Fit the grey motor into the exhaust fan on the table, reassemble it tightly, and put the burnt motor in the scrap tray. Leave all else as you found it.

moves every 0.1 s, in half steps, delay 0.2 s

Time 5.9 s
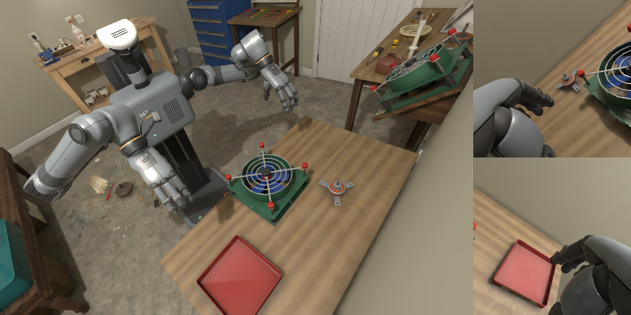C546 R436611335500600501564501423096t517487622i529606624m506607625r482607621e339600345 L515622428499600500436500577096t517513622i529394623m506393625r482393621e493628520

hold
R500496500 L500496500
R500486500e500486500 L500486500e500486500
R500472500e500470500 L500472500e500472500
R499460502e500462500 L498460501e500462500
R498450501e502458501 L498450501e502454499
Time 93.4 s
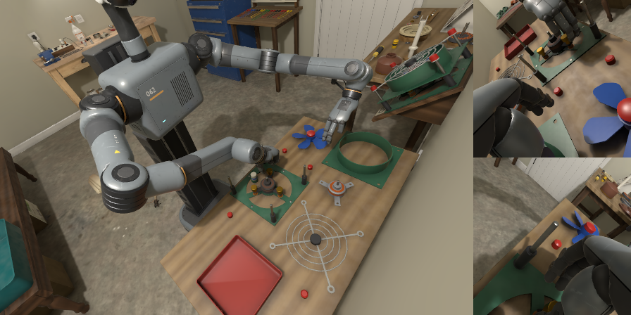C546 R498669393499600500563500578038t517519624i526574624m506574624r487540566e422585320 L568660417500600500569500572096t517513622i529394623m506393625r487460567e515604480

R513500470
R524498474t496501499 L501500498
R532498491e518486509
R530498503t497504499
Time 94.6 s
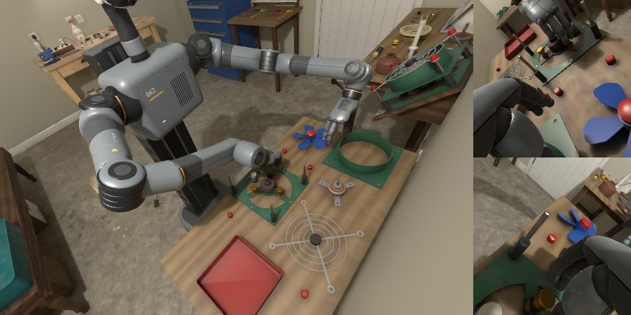C546 R499669388500600500563500578037t516520623i526574624m506574624r487540566e421582319 L568660417500600500569500572096t517513622i529394623m506393625r487460567e515604480

R500500500
hold
hold
hold
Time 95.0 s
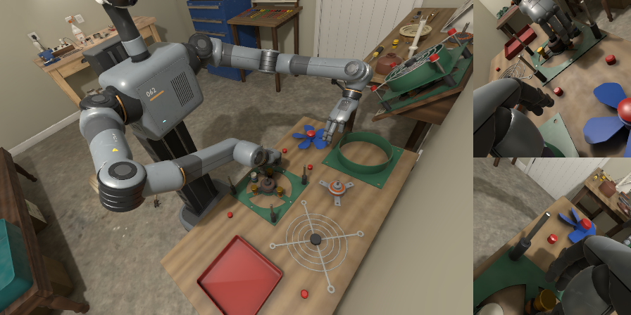C546 R499669389500600500563500578038t517519623i526574624m506574624r487540566e421582319 L568660417500600500569500572096t517513622i529394623m506393625r487460567e515604480

hold
hold
hold
hold
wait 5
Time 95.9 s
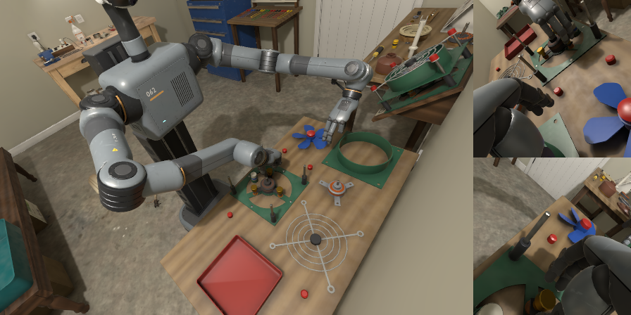C546 R499669389500600500563500578038t517519623i526574624m506574624r487540566e421582319 L568660417500600500569500572096t517513622i529394623m506393625r487460567e515604480

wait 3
R502500499
R518500495
R533500495
R533504510
R524506526
R514504531
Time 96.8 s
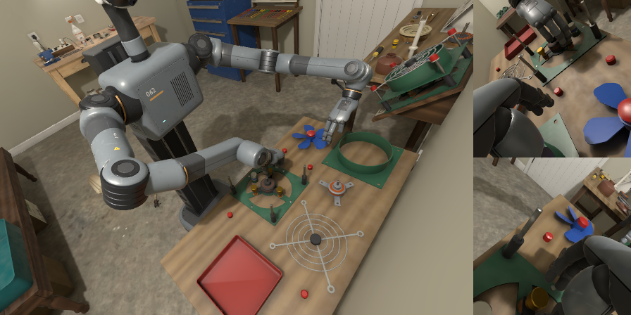C546 R503669388500600500563500578038t517519623i526574624m506574624r487540566e424582320 L568660417500600500569500572096t517513622i529394623m506393625r487460567e515604480

R506500531t501502500
R497500530t503504500e512504510
R489500530t505506500e503500503
R476500524t508506500
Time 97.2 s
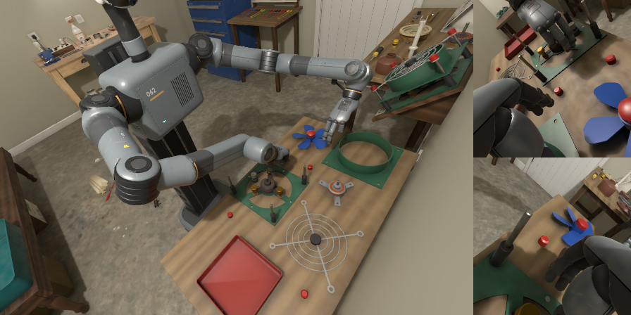C546 R507670392500600500563501578042t513515623i526574624m506574624r487540566e428584324 L568660417500600500569500572096t517513622i529394623m506393625r487460567e515604480

R466502515t509503501
R465502500t509497501
R469502485t505494501
R472498475t502493501 L501500496
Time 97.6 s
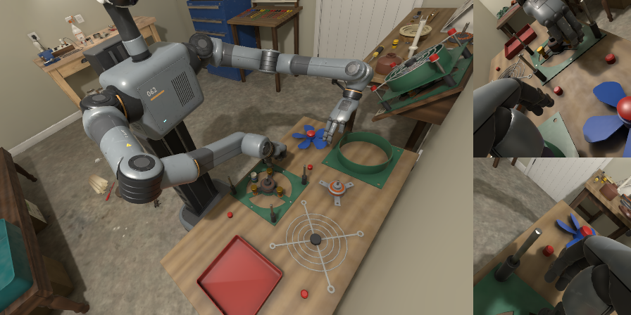C546 R503669398500600500562500578031t518526623i526574624m506574624r487540566e427585323 L568660417500600500569500573096t517513622i529394623m506393625r487460567e515604480

R474496469t499494501
R491496468t496497500
R509496469t496500500
R512498481 L499500504
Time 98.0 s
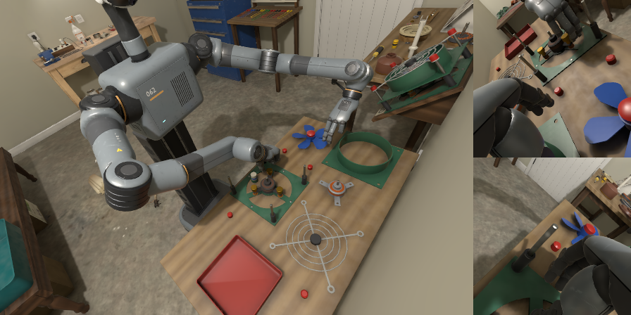C546 R498669393500600500563500578038t521520624i526574624m506574624r487540566e422583320 L568660417500600500569500572096t517513622i529394623m506393625r487460567e515604480

Rt498501500
Rt499500500
hold
hold
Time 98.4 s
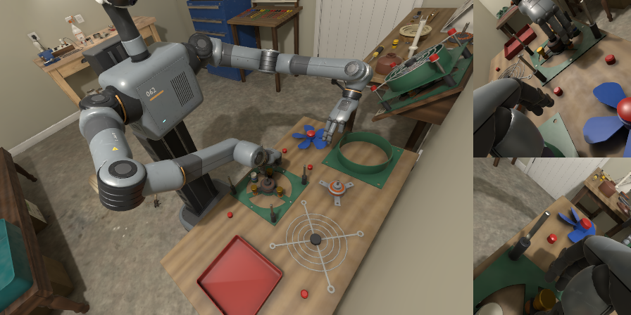C546 R499669388500600500563500578038t517520624i526574624m506574624r487540566e422581319 L568660417500600500569500572096t517513622i529394623m506393625r487460567e515604480

hold
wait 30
R494502498500496500500t500504500i500498500m500497500
R490506497500492500500t500509500i499493500m500491500
R494506498500490500500t500512500i499490500m500488500
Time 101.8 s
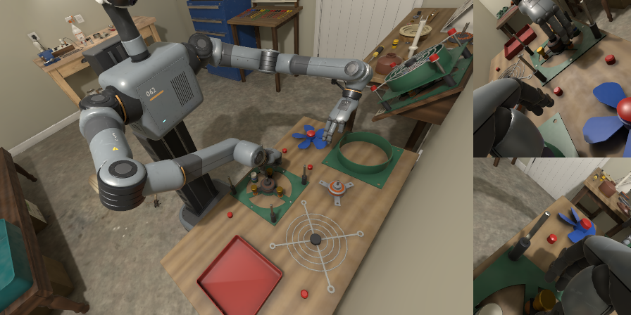C546 R499669389500600500563500578038t517520624i526574624m506574624r487540566e422581319 L568660417500600500569500572096t517513622i529394623m506393625r487460567e515604480

R498504499500488500500t500501500i500498501m500499500
R498502499500488500500t501507498i500498499m500498498r500500499e511486505
R499502498500486500500t501515495i500495498m500494497r500500497
R501502498498472501500t503525490i499489496m500488495
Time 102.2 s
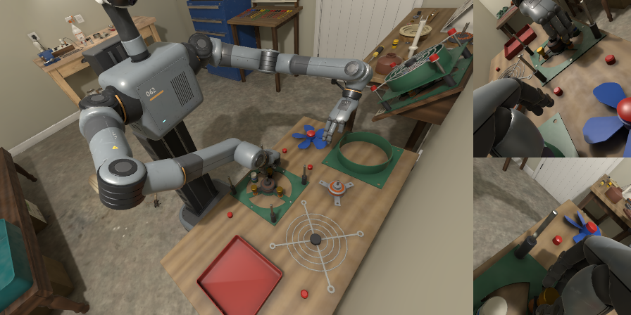C546 R498670388500600500557500582021t517529624i525566625m506566625r487540566e422580319 L568660417500600500569500572096t517513622i529394623m506393625r487460567e515604480

R501500498498454501500t501516495i499493498m500491497r500500497
R501500498499432502500t501515495m500490497r500500497e515558519
R500500500500412500500t501519492i499491497m500488495r500500497
R501500498502400501500t502523491i499489497m500487495r500500497
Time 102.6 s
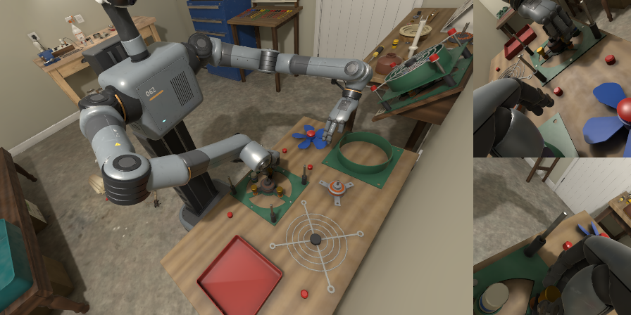C546 R498670388500600499531501595016t518533622i525565623m506566624r487540563e426585322 L568660417500600500569500572096t517513622i529394623m506393625r487460567e515604480

R500500500499396502500r500500497 L500498500
R500500500498394501500t502524490i499488496m500485494e571508577
R500500500498396501500t502525490i499489497r500501498
R498500499498412499500
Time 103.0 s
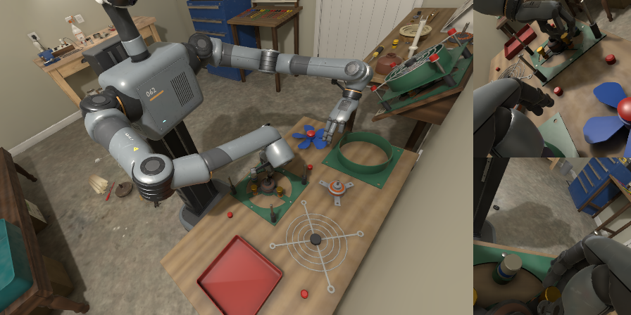C546 R498670387500600500466500594016t517533622i525564623m506566624r487540559e435592331 L568660417500600500569500572096t517513622i529394623m506393625r487460567e515604480

R498498499498436499500t502522492i499491498m500488496
R498498499498466499500t501510497i500496499m500495498
R498498499498494499500t500500499i500501500m500501500r500499501
R496498499498510499500t500499500i500502500e496492491 L499498498
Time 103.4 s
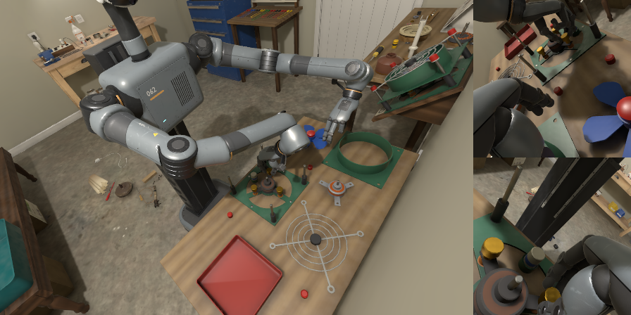C546 R499670387500600501415500552016t517532623i525563624m506565624r487541557e446592346 L569660417500600500569500572096t517513622i529394623m506393625r487460567e515604480

R496496499498514499500t500499500i500502500m500502500
R498498499498532499500i500503500m500503500 L498500501
R498500499500556500500t500500499
R498500499500582500500i500500499m500501500e452496436
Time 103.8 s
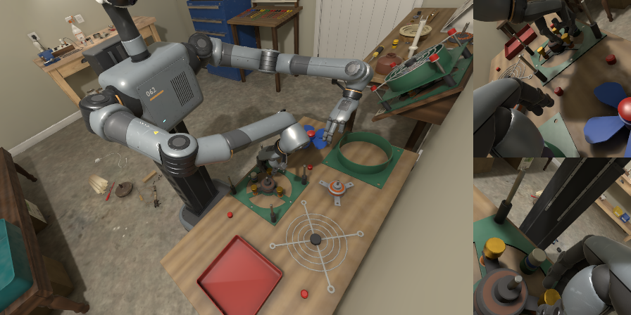C546 R498669387500600500419500558021t517528623i525565624m506567624r487540558e444591343 L568660417500600500569500572096t517513622i529394623m506393625r487460567e515604480

R496500499501604498500i500499500
R496500499501614498500m500499500e424482417
R498500501501614498500t500498501i500501501r500500502 L500498500
R499498502501596498500t500497501m500501500r500500503e451462452
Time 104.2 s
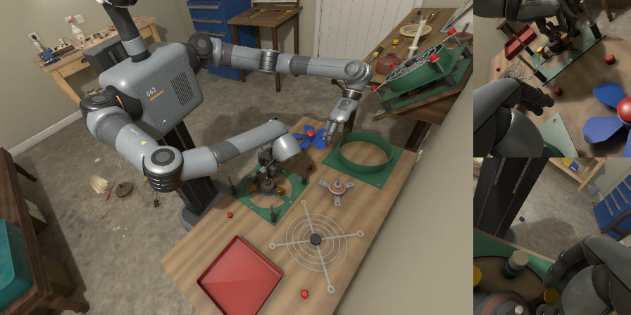C546 R498670387500600499473501596022t517528622i525566624m506569624r487540558e432590328 L568660417500600500569500572096t517513622i529394623m506393625r487460567e515604480

R501498502502572499500i500501500m500500499e471454471
R502500501501560498500
R500500500501556498500m500499500
R497500503502556499500m500500501r500500501e470510483
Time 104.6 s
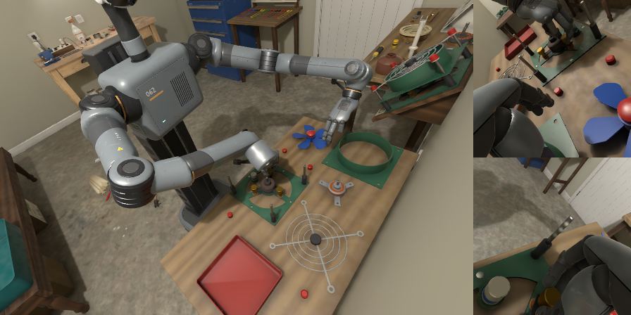C546 R498669388499600499534501594026t517526623i525567624m506569624r487540561e425583321 L568660417500600500569500572096t517513622i529394623m506393625r487460567e515604480

R497500503502558499500
R497500503501560498500t500499500i500501500r500500502
R499502502500562500500i500502500m500501500r500500503
R502502501500578500500
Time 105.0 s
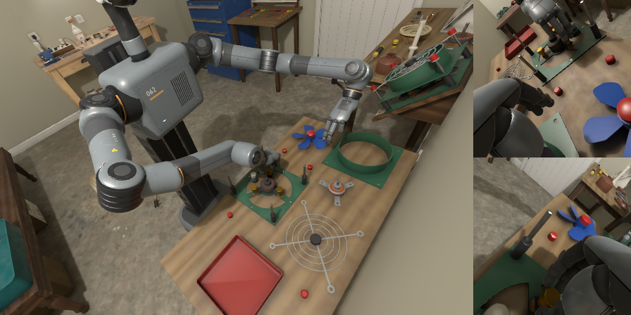C546 R498670388499600500570501571026t517526623i525567624m506569624r487540562e419584318 L568660417500600500569500572096t517513622i529394623m506393625r487460567e515604480

R504502501499602498500
R503500503499614498500e498602549
R504498501499616498500t500499500r500500501
R506500500499616498500e540576578
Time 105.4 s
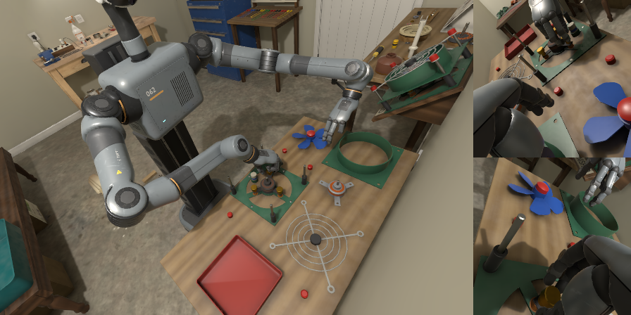C546 R498670389499600500598501518028t517525623i526569624m506570624r487540565e411605321 L568660417500600500569500572096t517513622i529394623m506393625r487460567e515604480

R504502501498616499500r500500501
R502500501498602501500t500499501i500501501r500500501
R499500502498580501500t500500501i500500501m500499501r500500501e534534575
R500502500498544501500t500504500i500496500m500496500
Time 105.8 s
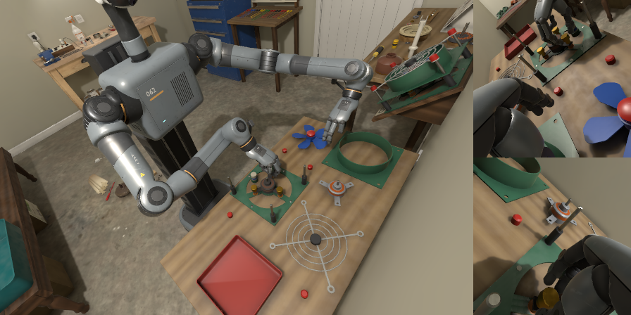C546 R499670389501600501576500435029t517524623i526569624m506570624r487540566e417623337 L568660417500600500569500572096t517513622i529394623m506393625r487460567e515604480

R500502500499508502500t500506500i499494500m500495500
R498502499500492500500i499494500m500494500
R498502499500486500500t500504500i500495500m500495500
R499502502499470502500i500498499m500499499
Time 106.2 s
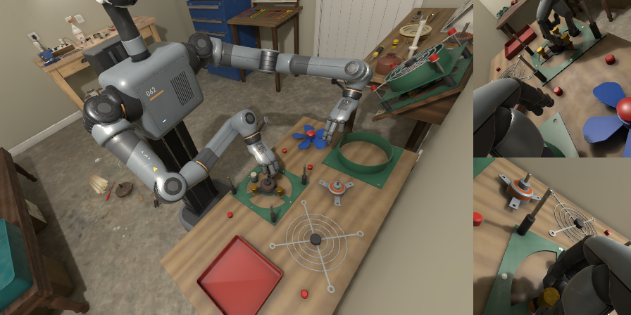C546 R499670389500600501549500413022t517528624i525566625m506566625r487540567e421627346 L568660417500600500569500572096t517513622i529394623m506393625r487460567e515604480

R499502502499448502500t501514496i499493498m500495497r500500498
R498502501500422500500t503525491i499488496m500489495r500500497e469458428
R496500499500398500500t503529488i499485495m500486494
R496500499502388501500r500500497e458428415
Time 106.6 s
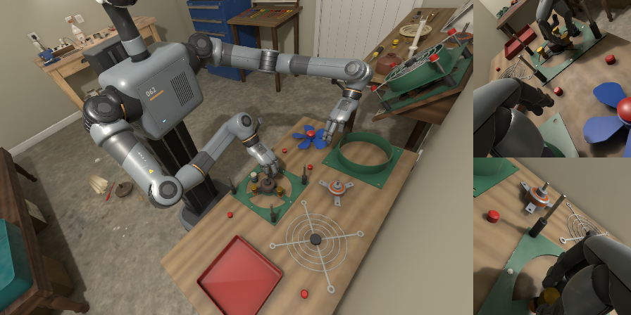C546 R499670389500600500574500432017t517530623i525564625m506564624r487540565e417621336 L568660417500600500569500572096t517513622i529394623m506393625r487460567e515604480

R496500499502384501500i499484494m500485494r500500497
R496500499499384502500r500500497
R496500499499386502500r500500497e517388457
R497498497502404501500
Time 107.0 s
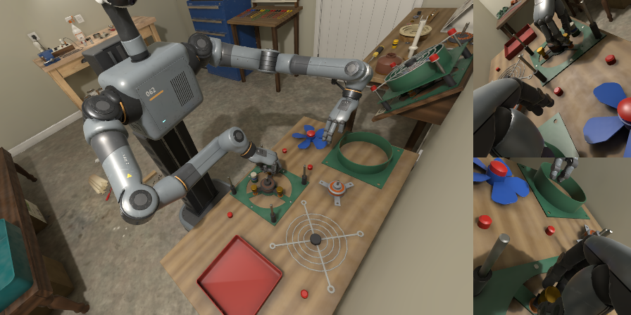C546 R499670389500600500600500500016t517532623i525563624m506564624r487540562e411609323 L568660417500600500569500572096t517513622i529394623m506393625r487460567e515604480

R499498498504430501500i499485495r500501497
R499498498501442502500
R499498498499446502500t503526490m500486494e551426519
R499498496498448501500t503525490r500501499 L498498499
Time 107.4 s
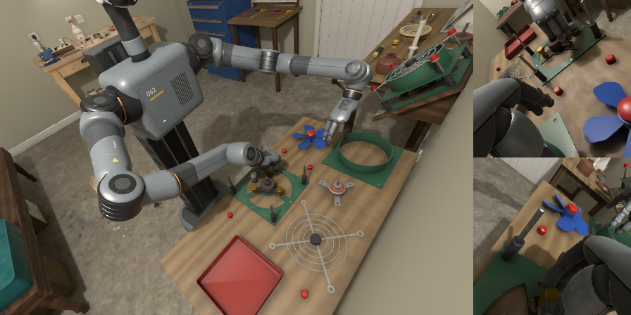C546 R498670388500600500575500566016t516532623i525563624m506564624r487541559e417587318 L569660417500600500569500572096t517513622i529394623m506393625r487460567e515604480

R499498498498446499500i499486495 L499500498
R499498498500444500500t503523491r500501499
R499500498499442502500m500487495
R499500498499428502500
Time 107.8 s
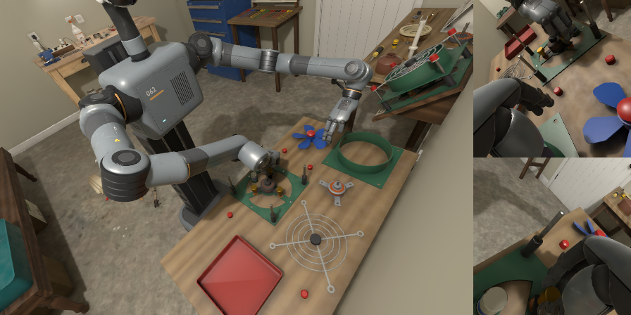C546 R498670388500600500542500591016t516532623i525563624m506564624r487542557e426578321 L568660417500600500569500572096t517513622i529394623m506393625r487460567e515604480

R499500496498406501500
R501500496498390501500e569530570
R502500499498384501500 L499498502
R501498498498382501500e570504589
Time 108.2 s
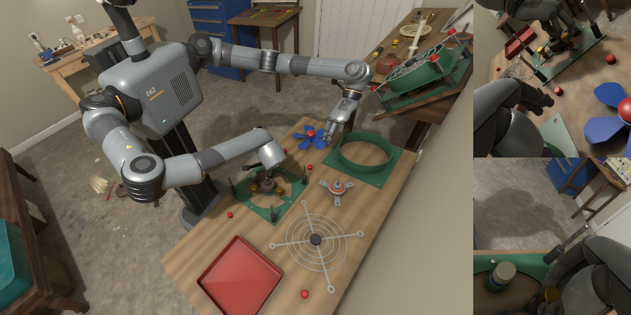C546 R498670388501600500476500597016t516532623i525563624m506564624r486543556e436589332 L568660417500600500569500572096t517513622i529394623m506393625r487460567e515604480

R501498498498384501500
R502498499498396501500e546496578
R501498498498416501500
R501496498498448499500
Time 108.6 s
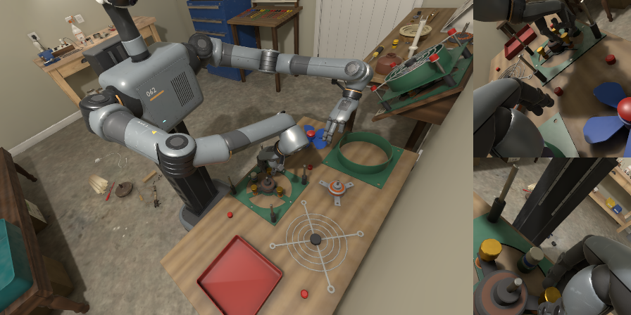C546 R499670388500600500410500543016t516531623i525563624m506564624r486543556e449590350 L568660417500600500569500572096t517513622i529394623m506393625r487460567e515604480

R501492498498478499500
R498484499
R498478501500500500500
R500482500
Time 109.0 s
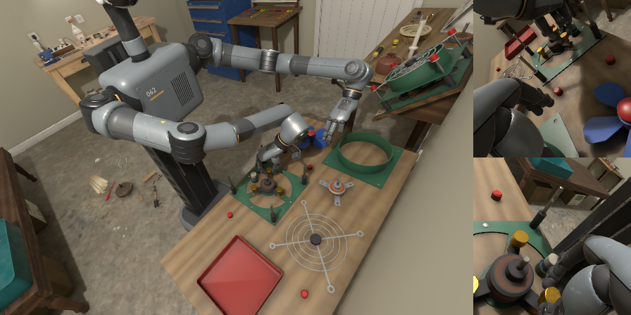C546 R499669387500600500401500512016t516531623i525563624m506564624r486543556e451589354 L568660417500600500569500572096t517513622i529394623m506393625r487460567e515604480

R500490500
hold
hold
hold
